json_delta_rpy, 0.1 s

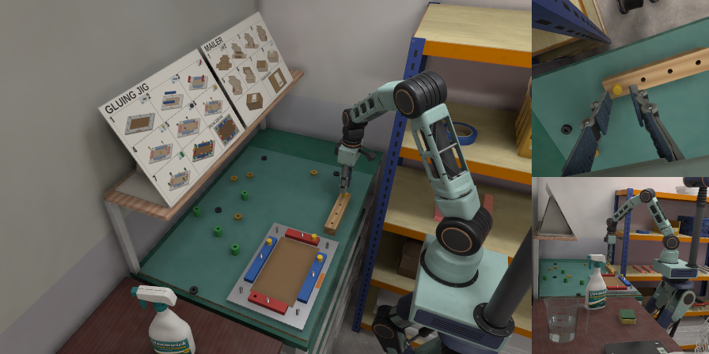R 395 -285 105, 1 1 -100, 6 100 1, 34. Base. Camera 186 829 1010, 34 -71 -62, -91 -41 -3

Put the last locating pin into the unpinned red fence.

{"arm": {"position": {"x": -0.7, "y": -0.6, "z": -0.5}}}
